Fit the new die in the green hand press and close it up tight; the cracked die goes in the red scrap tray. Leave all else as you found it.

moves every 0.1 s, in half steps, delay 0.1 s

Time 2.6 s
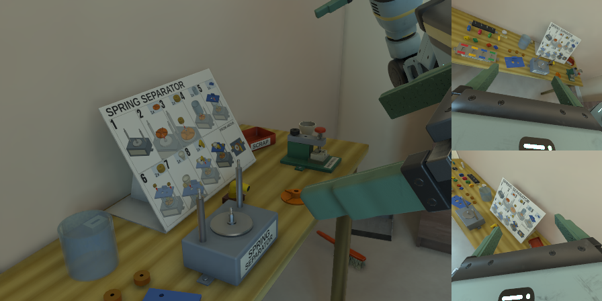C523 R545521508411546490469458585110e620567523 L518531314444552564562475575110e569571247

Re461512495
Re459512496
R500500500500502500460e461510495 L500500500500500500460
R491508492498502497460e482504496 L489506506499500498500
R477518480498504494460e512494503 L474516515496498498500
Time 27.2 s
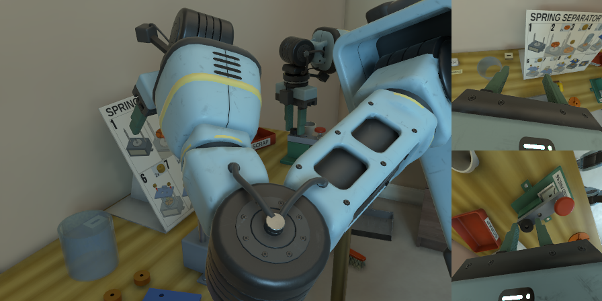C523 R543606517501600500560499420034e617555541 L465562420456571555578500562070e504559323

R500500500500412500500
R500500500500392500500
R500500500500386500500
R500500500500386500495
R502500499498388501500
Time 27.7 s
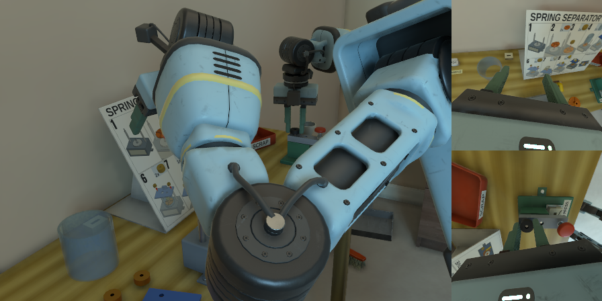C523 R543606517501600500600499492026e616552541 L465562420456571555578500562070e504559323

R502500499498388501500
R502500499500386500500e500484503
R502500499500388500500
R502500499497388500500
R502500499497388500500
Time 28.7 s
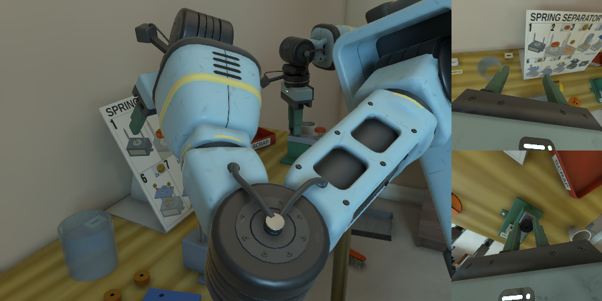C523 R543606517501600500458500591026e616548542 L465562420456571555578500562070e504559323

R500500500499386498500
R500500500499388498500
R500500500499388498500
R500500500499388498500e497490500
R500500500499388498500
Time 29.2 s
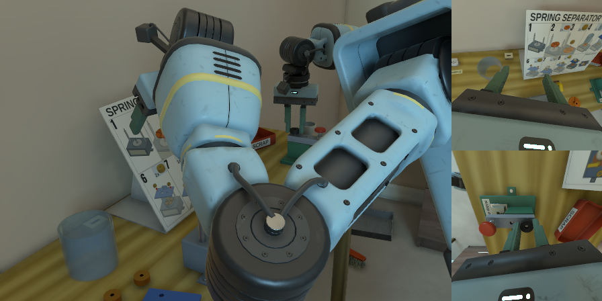C523 R543606517500600500400500509026e616546542 L465562420456571555578500562070e504559323

R500498500499388498500
R500498500499386498500
R500498500500388500500
R500496500500386500500
R500496500500388500500
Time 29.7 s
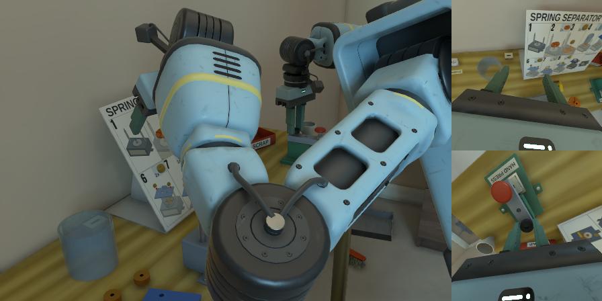C523 R543606517500600500442500419026e616545542 L465562420456571555578500562070e504559323

R499494498500388500500
R499494498500394500500
R499494498500434500500e497488500
R500496500500474500500
R500500500500496500500
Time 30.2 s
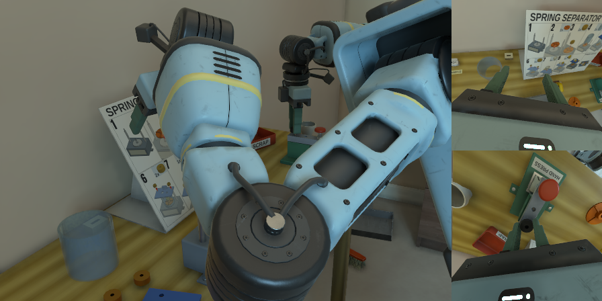C523 R543605517501600500519500402026e616544542 L465562420456571555578500562070e504559323

hold
R500498500
R500488500
R500476500
R500472500
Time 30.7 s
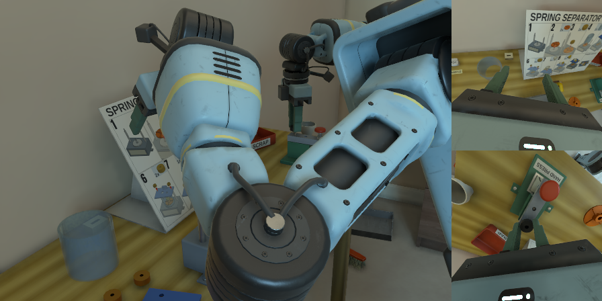C523 R543602517501600500520500402026e616542543 L465562420456571555578500562070e504559323

R500476500500508500500
R500486500500546500500
R500494500500588500500
R500500500500608500500
R500500500500606500500
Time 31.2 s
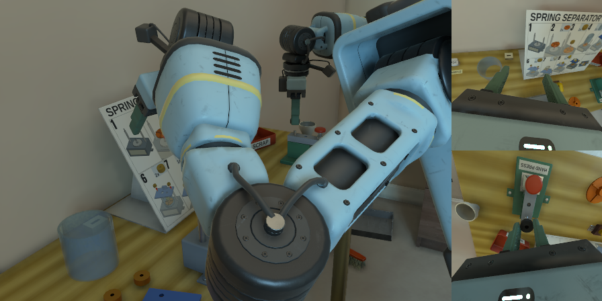C523 R543599517501600500467500406026e616541543 L465562420456571555578500562070e504559323

R500500500500566500500 Le498514507
R500500500500524500500 Le495528516
Le496534518
Le496534521
L499500498e496538524
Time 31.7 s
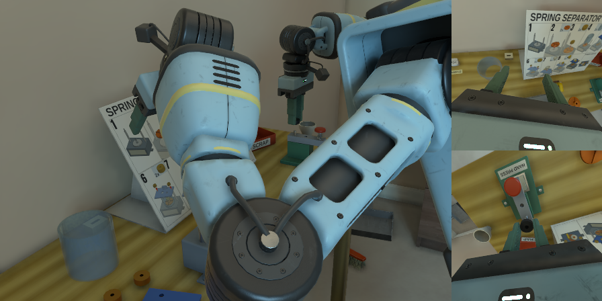C523 R543599517501600500440500420026e616541543 L465562420456571555578500562070e504566327

Le494540528
Le495542532
Le494542535
Le495542539
Le496542541
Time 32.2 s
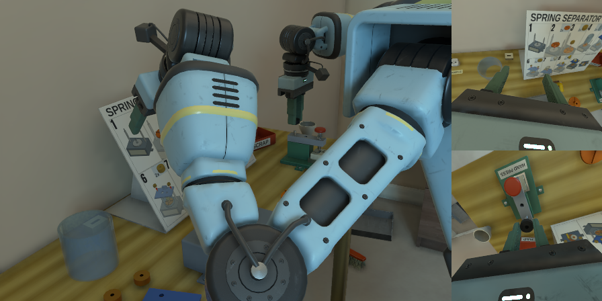C523 R543599517501600500440501420026e616542543 L465562420456571555578500562070e502577336

Le497542545
R500502500500504500500 Le497540545
R500500500500538500500 L507502515500498500500
R500500500500580500500 L517502535497496500500e479470496
R500500500500606500500e500496500 L528502552496496498500e467434480
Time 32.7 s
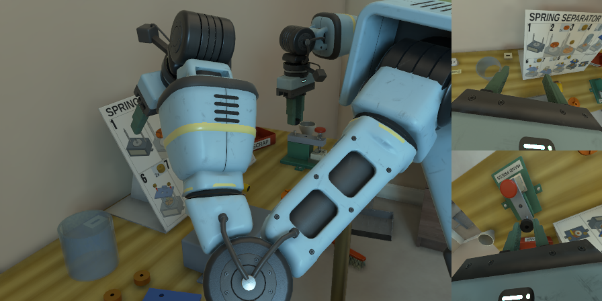C523 R543599517501600500420501440026e616542543 L466562424456571554577500563070e500581344

R500500500500612500500 L537504560496496495500
R500498500500614500500 L539506563496496495500
R500500500500612500500 L540504565496496495500
R500500500500612500500 L542504564496496495500e457470562
R501500502500610500500 L544504562498496494500e462474568
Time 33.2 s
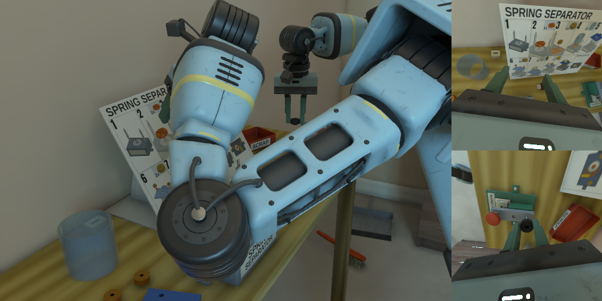C523 R543599517501600500408501539026e616542542 L476563440456575549574500567070e488568352

R511500507500582500500 L545506561496496495500e466480577
R524500514500546500500 L545506561496496495500e471482583
R541500524500530500500 L548504561496496495500e475480585
R553500529500532500500 L551504559496496495500e481476586
R561500533500536500500 L552504556496496495500e485472585
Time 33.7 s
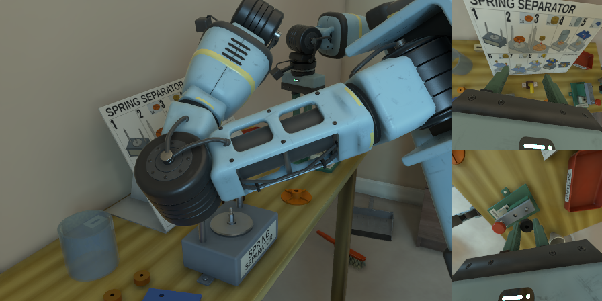C523 R551599522501600500438501579026e624542546 L489564456456578545571500570070e481562374

R563500535500538500500 L550504555496496495500e490468581
R563502535500538500500 L552504553496496495500e494464581
R561504536500538500500 L555504554496494495500e498458582
R557522531500538500500 L556506553495494497500e502458580
R549538527500538500500 L557504550495496497500e508454578
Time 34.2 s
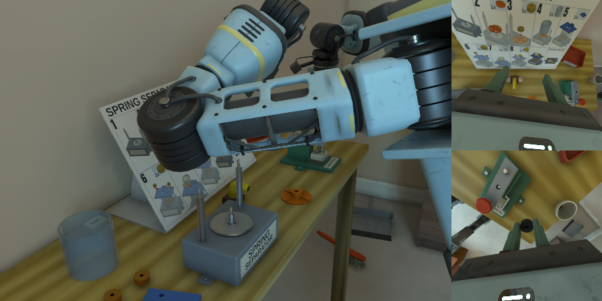C523 R567601531500600500470500595026e642543550 L503566471457581539567500574070e480552397

R533554520500538500500 L558504548496496495500e511452573
R517566512500538500500 L557504547496496495500e516450569
R507568505502536499500 L546504540496496495500e516454556
R501564502500534500500 L536502530e515462542
R500554500500528500500 L521502517e507480522
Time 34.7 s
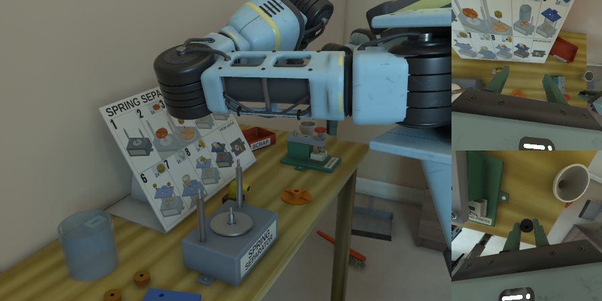C523 R572616534501600500501500600026e647549550 L515567482458584535564500577070e483541411

R500538500501520502500 L508500507499500498500e505488509
R499528498500510500500 Le500498500
R499520498 L499498498
R502516499500500500500
R500504500501500502519
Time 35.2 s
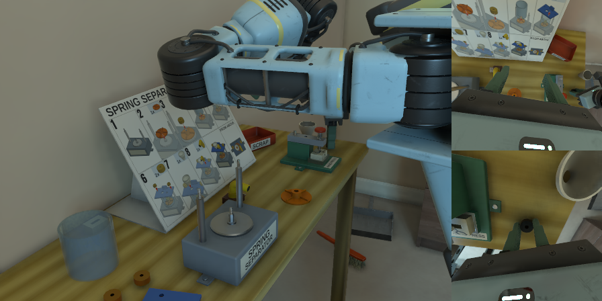C523 R572625534501600500514500599026e647554549 L517567483458584534564500577070e484538415

hold
R500500500
hold
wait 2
R500480500
R498458501501502502507
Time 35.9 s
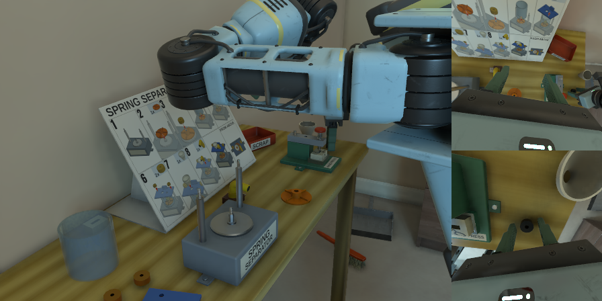C523 R572625534500600500514500599045e647554549 L517567483458584534564500577070e484539414

R496432501503510510500e518468506
R494414499506516518500e532460508
R490402497507518522500e531460507
R481404489507518522500e518464504
R462420471507518522500
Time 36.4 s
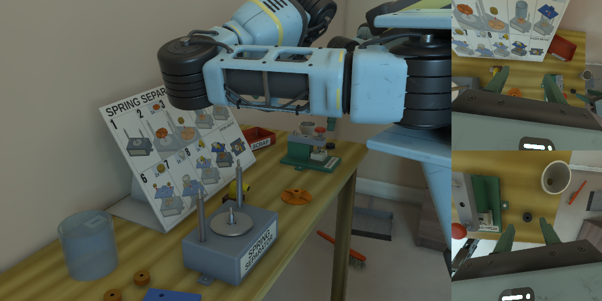C523 R570604533487599506525498597052e653544551 L517567483458584534564500577070e484539414

R443442450507518522500
R432470436507518522500
R427492433507520522500
R433516440507520522500
R446536451507518522500e441528486
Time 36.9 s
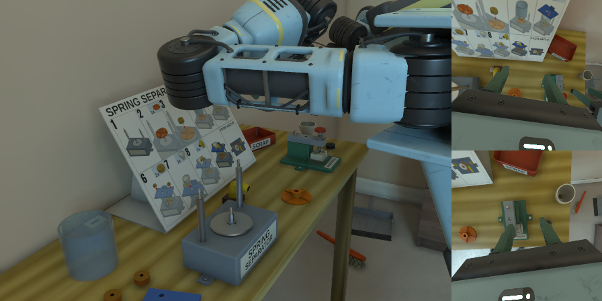C523 R554594519469594517543498590052e637545549 L517567483458584534564500577070e484539414

R469554473506514518500
R488560491504508512500
R498554501502504506500
R501540502
R500522500
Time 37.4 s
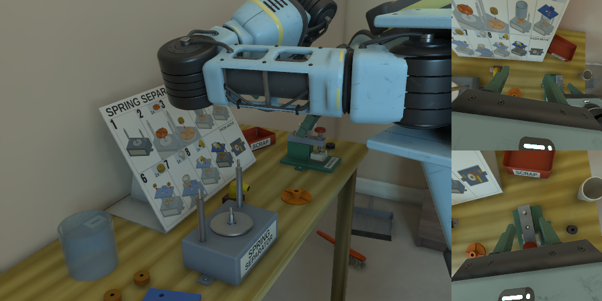C523 R549607514460589524551500586052e633554547 L517566483458584534564500577070e484539415

hold
hold
hold
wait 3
R500504500501500502500
R500506500501500502468
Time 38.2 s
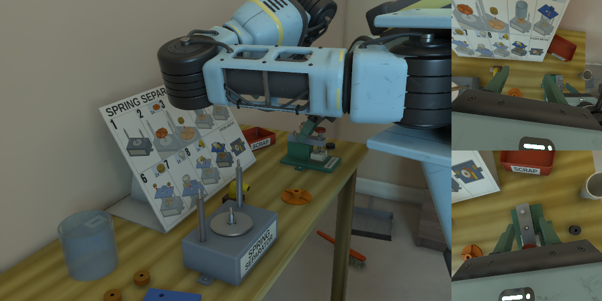C523 R549609514460588524551500586052e633555547 L517567483458584534564500577070e484539414

hold
hold
R500500500
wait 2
R500500500500502500493
R500500500500502500504
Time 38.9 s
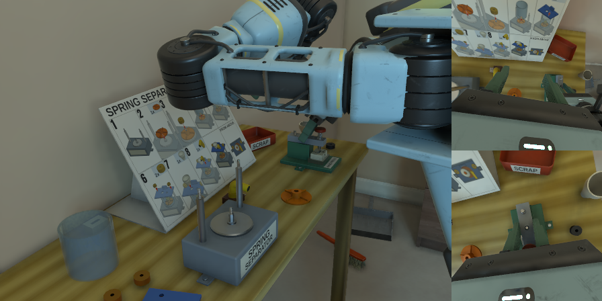C523 R549610514459588524551500586026e633555547 L517567483458584534564500577070e484539414

hold
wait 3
R500486500
R500472500
R500462500e499474506
R502458499
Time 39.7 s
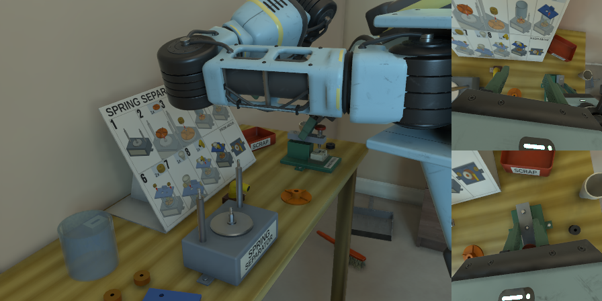C523 R549606514460588524551500586026e633553547 L517567483458584534564500577070e484539415

R501450502
R505446506
R525460532
R545476561 L504502502
R559492576e598486515 L516514510e505490513
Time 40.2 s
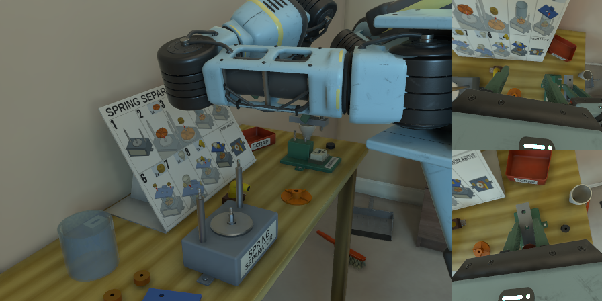C523 R552595518460588524551500586026e641547550 L517567483458584535564500577070e484539415

R562498579e600488508 L532528521500498500500e514480527
R560502580e600492501 L549544533499494498500e525470549
R560502580e595492495 L563556542498492497500e537468567
R555504571e582492492 L568564545498494497500e546492576
R549500563 L571564549499494498500e552520576
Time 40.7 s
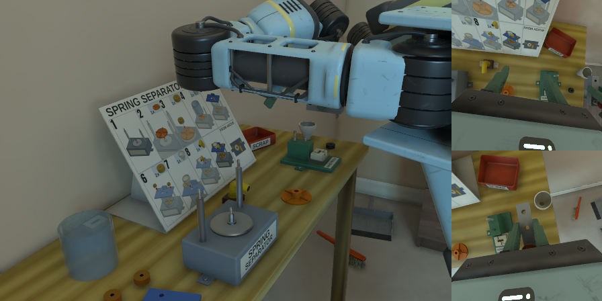C523 R568595540460588524551500586026e666544550 L528577491457585532561500580070e492533429

R534498547 L571564549500492497500e558536574
R523500533 L571566549499492496500
R512500516 L567570547499494496500
L563574542499494498500
L553576535499494498500
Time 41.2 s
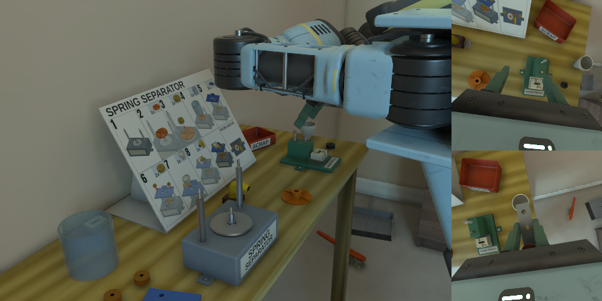C523 R575596549460588524551500586026e674544548 L547596505457586528555500583070e509545447

L540572525500494497500
L525560516500496497500
L515542509
L505522503
L503506500500500500500
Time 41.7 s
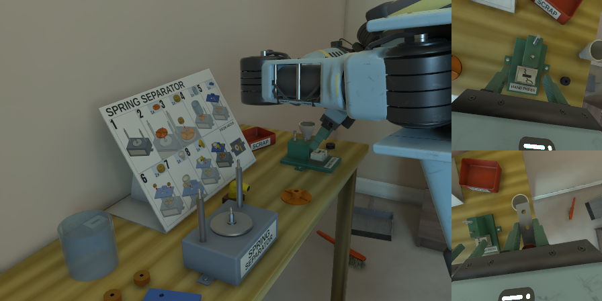C523 R575596549460588524551500586026e674544548 L554611510457586526552500585070e517553451

hold
hold
L499500498
hold
hold
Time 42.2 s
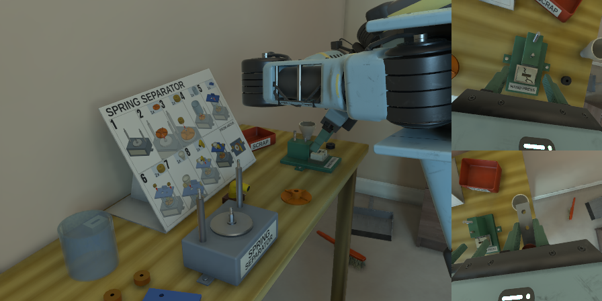C523 R575596549460588524551500586026e674544548 L555612510457586526552500585070e517553451

hold
L501514502
L502526503499498498500
L502530503
L501526502
L500516500
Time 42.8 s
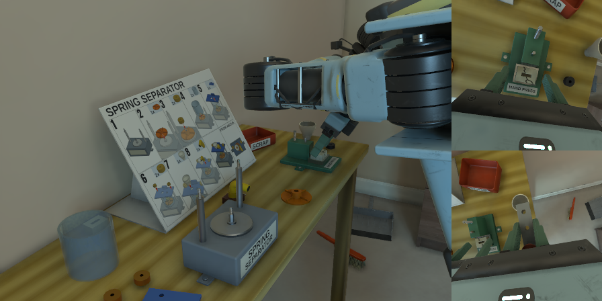C523 R575596549460588524551500586026e674544548 L555616510457587526551500586070e518555451

hold
hold
L502500499500500500468
hold
hold
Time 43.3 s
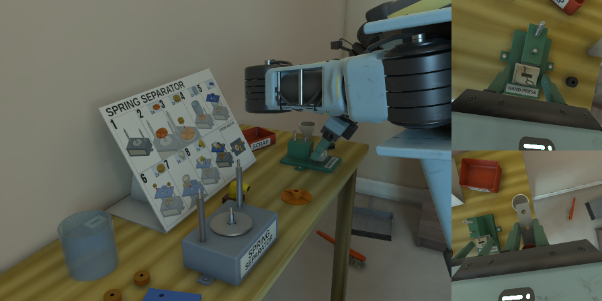C523 R575596549460588524551500586026e674544548 L555618510457587526551500586057e518556451

hold
hold
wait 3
L500482500500502500500
L500460500500504500500
L502432499500510500500
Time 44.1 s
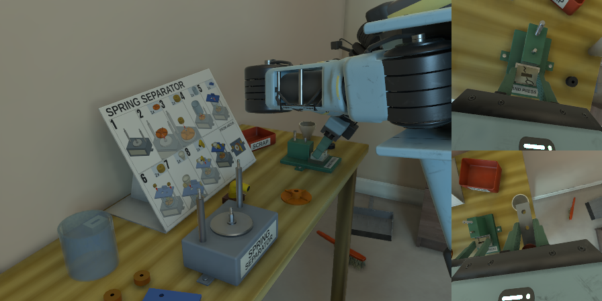C523 R575596549460588524551500586026e674544548 L555616510458587526552500585042e517554451

L500414500500516500500e482444499
L487408513501518502500
L469418529501520502500
L444454549500522500500
L424490565502522499500
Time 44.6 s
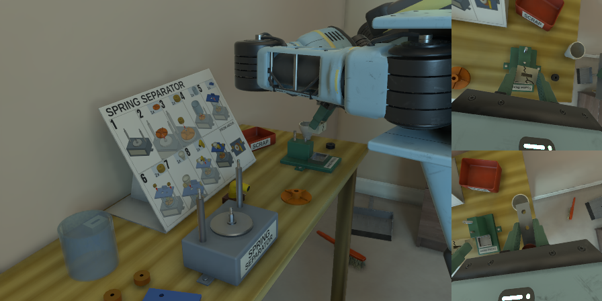C523 R575596549460588524551500586026e674544548 L551594514462587533565500576042e511542448

L414506572502520499500
L415508574502520499500
L417508572503520500500
L417510572503520500500
L415512574503522500500
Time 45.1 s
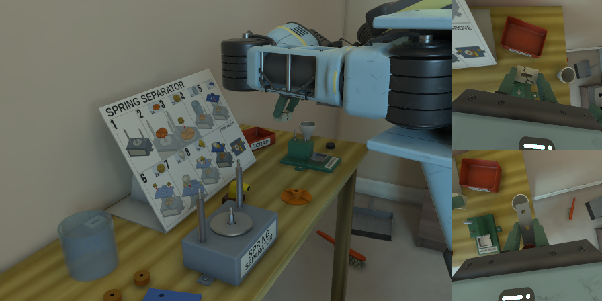C523 R575596549460588524551500586026e674544548 L528595533469587539578500562042e507543445

L420520570503522500500
L436544555503520500500
L455564540501518502500
L479564522500514500500
L495548509500508500500
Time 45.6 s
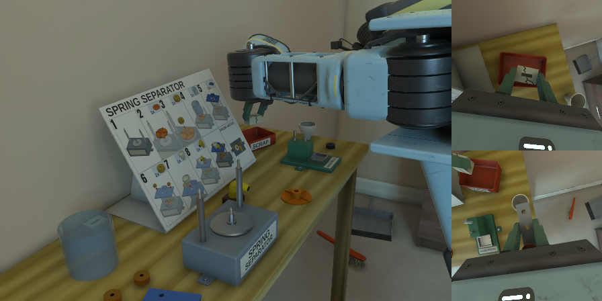C523 R575596549460588524551500586026e674544548 L511605548476587544588500547042e512551448

L501526502
L502510499
hold
hold
hold
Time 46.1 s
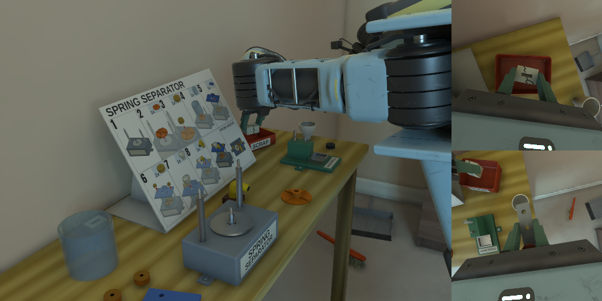C523 R575596549460588524551500586026e674544548 L511610548477587544589500545042e513552448

L507516502
L511534507
L512540509
L511534507
L505528503
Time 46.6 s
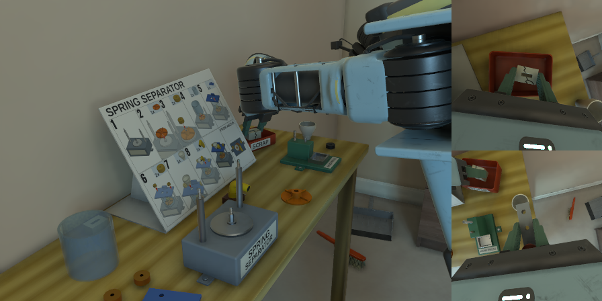C523 R575596549460588524551500586026e674544548 L512617549478587544589500545042e517556450

L503522500
L502512499
L500506500502500499518
hold
L500506500
